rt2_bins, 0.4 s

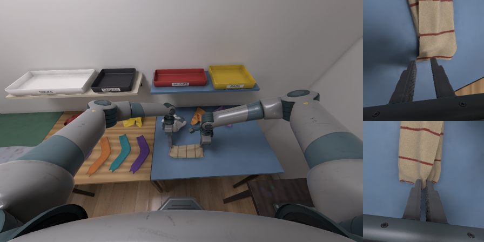R 507 -137 69, 0 0 -100, 100 1 0, 9. L 537 77 37, -39 0 -92, -92 0 39, 29. Base. Head 0 52. Camera 133 -1 806, 62 0 -79, 0 -100 0

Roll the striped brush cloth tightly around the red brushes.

0 128 128 128 128 128 128 240 127 126 120 128 132 128 197 128 128 128 128 128
